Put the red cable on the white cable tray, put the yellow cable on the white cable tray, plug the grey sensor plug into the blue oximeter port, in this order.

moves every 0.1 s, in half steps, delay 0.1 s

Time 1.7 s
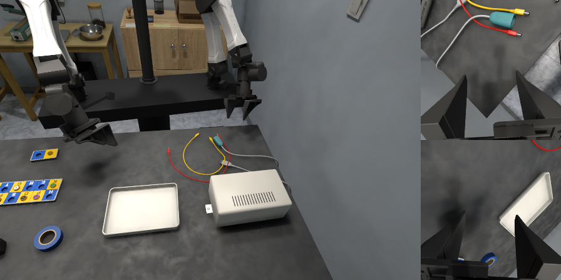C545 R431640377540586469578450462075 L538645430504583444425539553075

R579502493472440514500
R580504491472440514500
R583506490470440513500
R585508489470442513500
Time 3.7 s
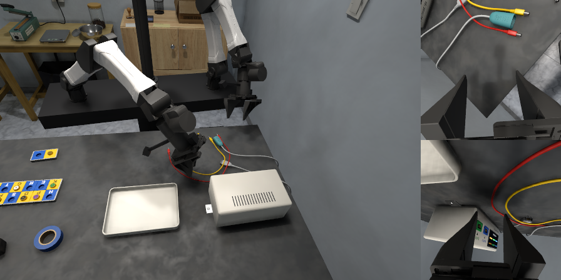C545 R499650365562576478516515598040 L538645430504583444425539553075

R500504500500500500497
R507510499499498502500
R516520495497496501497
R528526490497494501500
R534532487497494501497
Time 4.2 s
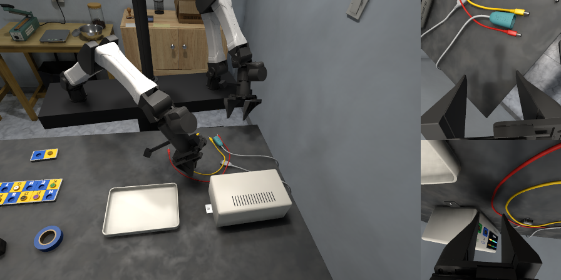C545 R500652365562576478515516598034 L538645430504583444425539553075

R533532486497496501500
R525532491497496501497
R517530493
R514530496500498500497
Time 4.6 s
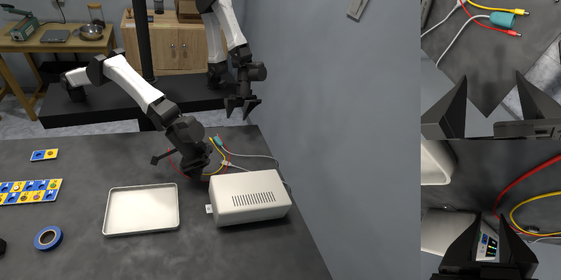C545 R506658363562575479513517598028 L538645430504583444425539553075

R508522498500500500500
R504516500500500500497
hold
R503512499498500499497
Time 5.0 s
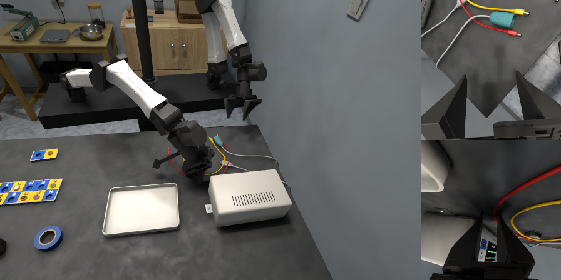C545 R508660362562576479512517598022 L538645430504583444425539553075

hold
R504512497498500499497
hold
R502512496497500501497
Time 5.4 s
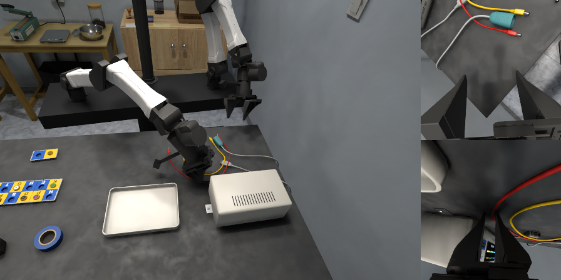C545 R508661363562575479512517598016 L538645430504583444425539553075

hold
R503510495498500499497
hold
R505510496497500501497
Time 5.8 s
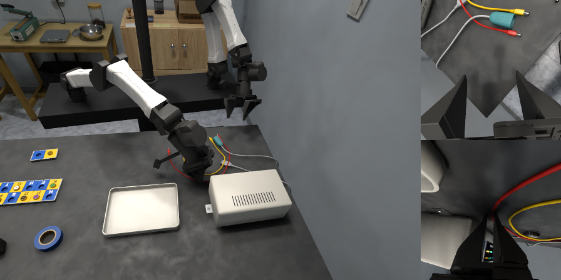C545 R508661363562576480512516598010 L538645430504583444425539553075

R503510495
R502510492496502500497
R503510495
hold
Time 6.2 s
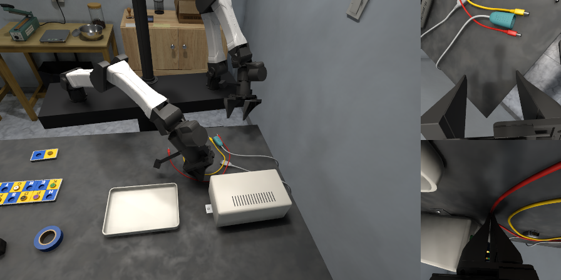C545 R508661363562576480512516598001 L538645430504583444425539553075

R499498493
R500476491
R498446495
R495420497495498502500
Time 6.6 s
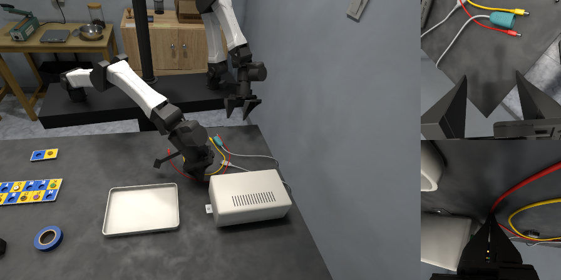C545 R508659363562576480512516598001 L538645430504583444425539553075

R479402500488496505500
R467392507482492508500
R449384511477490513500
R435380515474486515500
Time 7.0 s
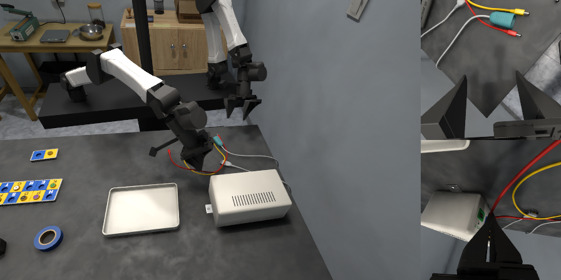C545 R505643363561576477509523597001 L538645430504583444425539553075

R425376516470484518500
R420374513468484517500
R419372511467484519500
R418370512467484519500
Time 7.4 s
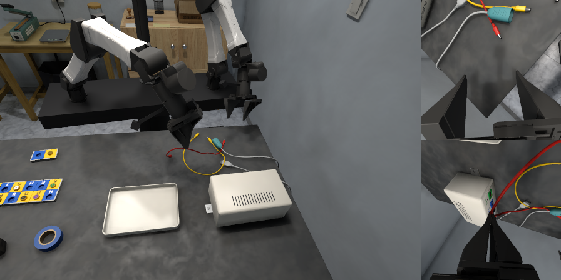C545 R492620366556577468497540591001 L538645430504583444425539553075

R416368511467484519500
R419372511468484517500
R424388502470484518500
R430406494473486517500
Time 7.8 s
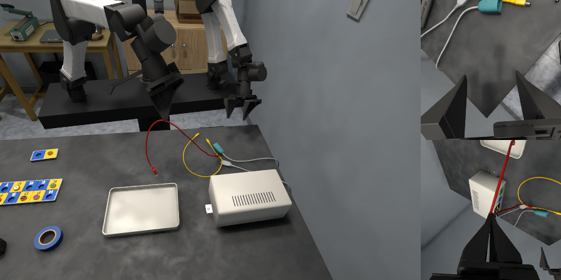C545 R477596368551575458482557580001 L538645430504583444425539553075

R440428481474486513500
R444444465474488513500
R446456448474488513500
R450466437477490513500
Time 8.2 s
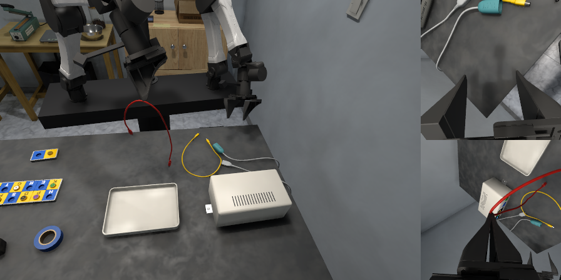C545 R465581364549572450470568567001 L538645430504583444425539553075

R456476430478490511500
R462484427479490509500
R465490426479490509500
R467492427481490510500
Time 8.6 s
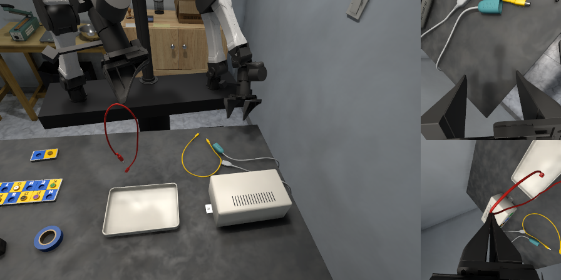C545 R457577352547568443460573555000 L538645430504583444425539553075

R467494427481490510500
R469498426481490510500
R469500426481490510500
R468502426481490510500
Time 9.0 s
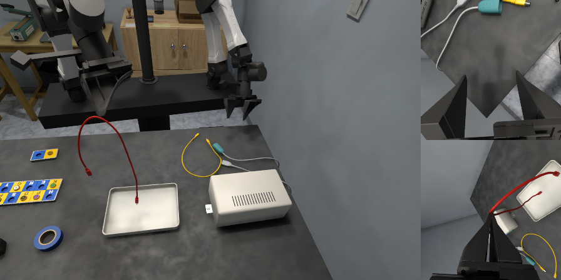C545 R451576338546564438452577543000 L538645430504583444425539553075

R472500435482490508500
R475500445485492506500
R482498463491496504500
hold
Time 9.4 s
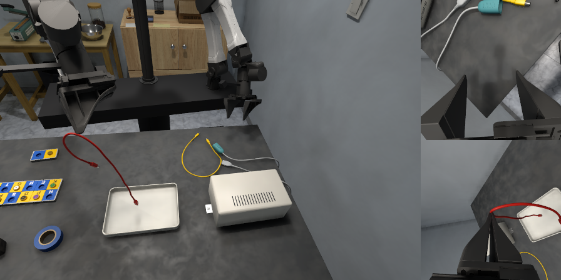C545 R445576326546559434446578532000 L538645430504583444425539553075

R499498493
hold
hold
hold
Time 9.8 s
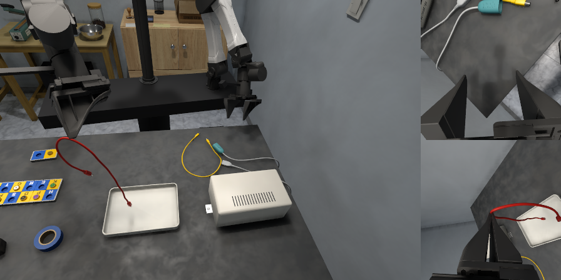C545 R444576324546559433445578530000 L538645430504583444425539553075

hold
hold
hold
hold
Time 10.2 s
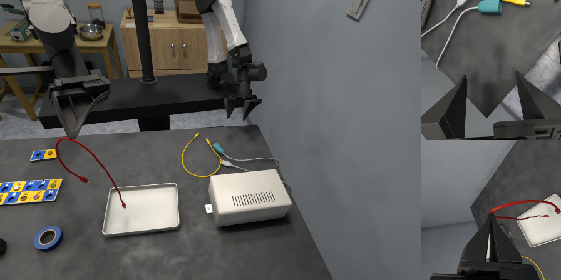C545 R444576324546559433445578530000 L538645430504583444425539553075

hold
hold
hold
hold
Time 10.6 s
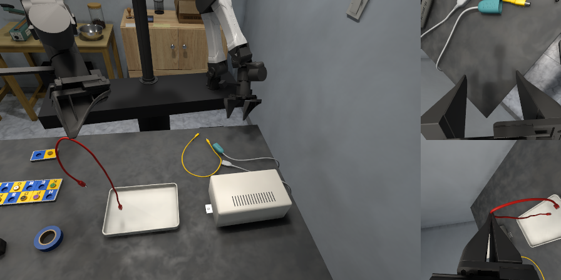C545 R444576324546559433445578530000 L538645430504583444425539553075

hold
hold
hold
hold
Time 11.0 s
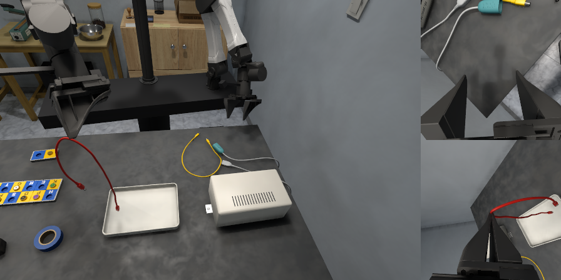C545 R444576324546559433445578530000 L538645430504583444425539553075

hold
hold
hold
hold
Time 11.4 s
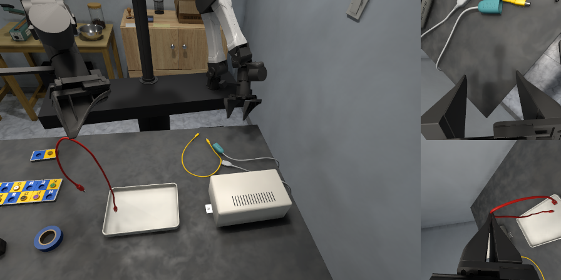C545 R444576324546559433445578530000 L538645430504583444425539553075

hold
hold
hold
hold
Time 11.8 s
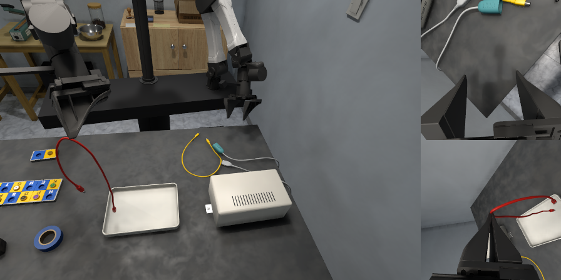C545 R444576324546559433445578530000 L538645430504583444425539553075

hold
hold
hold
hold
R504522497504498505500
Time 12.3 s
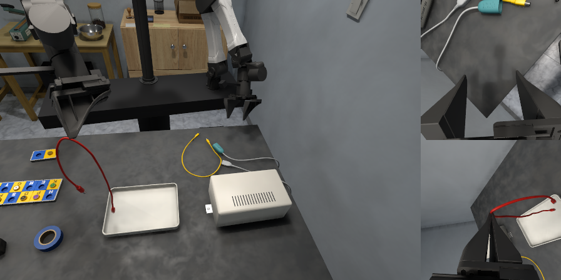C545 R444576324546559433445578530000 L538645430504583444425539553075

R505546498511498508500
R518564505516498509500
R532564513517496507500
R548556521512494502500
